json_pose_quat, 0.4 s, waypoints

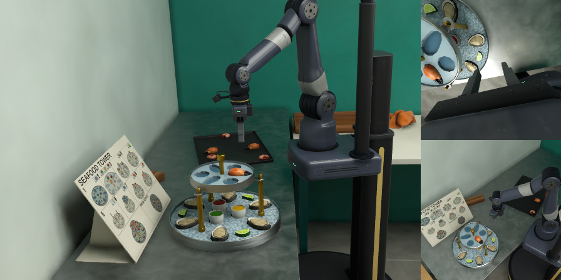R 386 160 245, 0 1 -100, -15 -99 -1, 49. Base. Camera 588 1719 761, -6 -95 -32, -99 8 -7
{"arm": {"position": [0.386, 0.160, 0.245], "rotation": [0.003, -0.997, 0.075, 0.000], "gripper": 0.049}, "base": [0.000, 0.000, 0.000]}

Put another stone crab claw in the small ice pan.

{"arm": {"position": [0.353, 0.020, 0.214], "rotation": [0.000, -0.999, 0.037, -0.002]}}
